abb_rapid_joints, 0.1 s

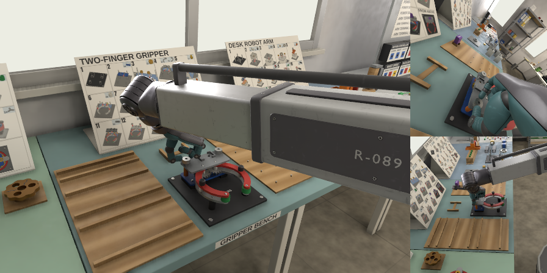R joints -18 80 192 -34 -95 114, 686 93 67, 0 0 -100, -8 -100 0, 2, tips 18 31 104, 19 64 104, 7 32 70, -8 29 65, -17 31 57. Torso joints 637. Base. Camera 83 401 510, 75 -45 -48, -49 -87 5
MoveAbsJ [-18.0,80.2,192.2,-34.1,-95.3,114.0], vmax, fine, tool0;
g_MoveTo 1.7;
Set_thumb [17.7,31.3,104.1];
Set_index [18.6,63.9,104.2];
Set_middle [7.0,32.1,70.0];
Set_ring [-7.8,29.2,64.7];
Set_little [-17.2,30.8,56.8];
Set_torso [637.2];
Set_base [0.0,0.0,0.0];

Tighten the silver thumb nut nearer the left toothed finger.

MoveAbsJ [-18.2,79.3,139.2,-38.0,-78.9,93.2], vmax, fine, tool0;
g_MoveTo 8.0;
Set_thumb [17.7,26.3,105.1];
Set_index [17.6,69.9,105.2];
Set_middle [7.0,32.1,72.0];
Set_ring [-7.8,29.2,65.8];
Set_little [-17.2,30.8,58.8];
Set_base [0.1,-0.2,0.0];
